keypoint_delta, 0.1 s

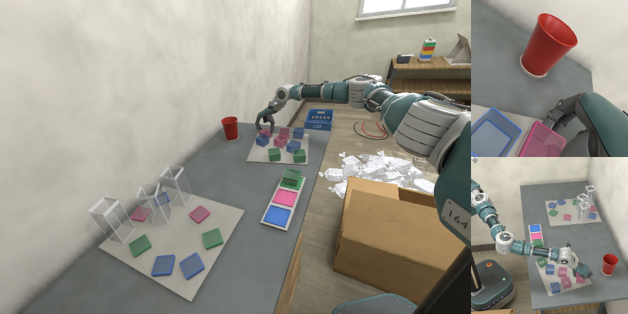R 86 528 1001, -2 100 -5, -80 1 60, 49, tips 15 13 124, 24 77 125, 6 77 125, -10 43 56, -22 42 51. Base. Camera 577, -7 56 83, 99 13 0

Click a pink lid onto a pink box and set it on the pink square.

R499479502491499507514500489t505546484i498477494m499477493r500499500l501500500 B500500501
